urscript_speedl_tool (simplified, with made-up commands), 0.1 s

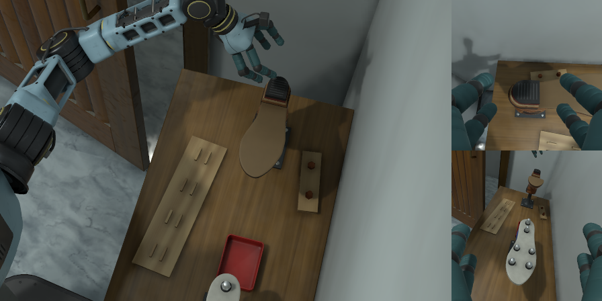R -60 1295 139, 23 36 90, 96 -26 -14, 112, tips 19 -66 131, 19 66 131, -19 66 131, -19 -66 131. L 131 1343 864, 66 73 -14, -22 0 -98, 67, tips 19 42 131, 19 -42 131, -19 -42 131, -19 42 131. Base. Camera 1706, 3 90 43, 100 -3 0

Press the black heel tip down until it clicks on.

halt
